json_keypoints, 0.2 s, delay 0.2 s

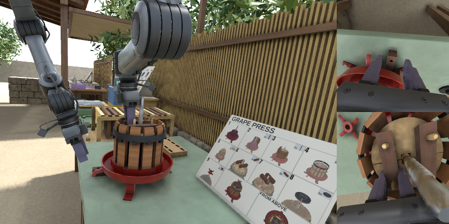R 283 -95 215, 8 -6 -99, -65 -76 -1, 25. L 185 36 85, 23 -26 -94, 75 66 0, 46. Base. Camera -334 -479 396, 92 35 -18, 37 -93 9
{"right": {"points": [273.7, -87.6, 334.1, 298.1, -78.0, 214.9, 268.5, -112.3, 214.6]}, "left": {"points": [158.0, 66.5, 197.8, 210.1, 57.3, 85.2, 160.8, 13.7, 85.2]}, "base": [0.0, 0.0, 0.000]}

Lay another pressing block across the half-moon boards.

{"right": {"points": [273.5, -87.6, 334.0, 303.1, -72.4, 214.8, 263.6, -118.1, 214.5]}, "left": {"points": [157.9, 66.6, 197.8, 210.0, 57.4, 85.2, 160.7, 13.8, 85.1]}}
